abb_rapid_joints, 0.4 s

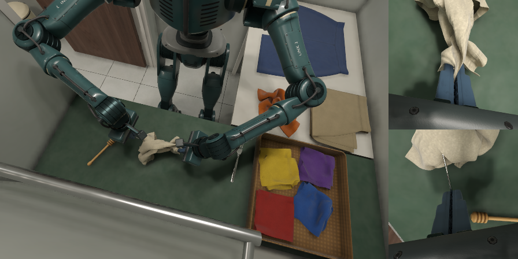R joints 73 39 -89 99 75 -82 -19, 453 -156 869, 1 0 -100, 99 -16 1, 1. L joints 67 33 -85 87 99 -58 -53, 473 38 869, -8 -56 -82, -99 12 1, 2. Torso joints 421. Base. Camera 638 89 1530, -36 -2 -93, -17 99 5
T_ROB_R: MoveAbsJ [73.0,38.7,-89.4,99.4,74.8,-82.4,-19.3], vmax, fine, tool0;
T_ROB_R: g_MoveTo 1.5;
T_ROB_L: MoveAbsJ [66.7,33.4,-84.5,86.7,98.7,-58.2,-53.1], vmax, fine, tool0;
T_ROB_L: g_MoveTo 2.1;
Set_torso [420.8];
Set_base [0.0,0.0,0.0];

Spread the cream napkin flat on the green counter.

T_ROB_R: MoveAbsJ [73.0,38.7,-89.4,99.5,74.8,-82.5,-19.2], vmax, fine, tool0;
T_ROB_R: g_MoveTo 0.0;
T_ROB_L: MoveAbsJ [66.6,33.7,-84.4,86.7,98.9,-58.3,-53.4], vmax, fine, tool0;
T_ROB_L: g_MoveTo 0.0;
Set_base [0.0,-0.1,0.0];
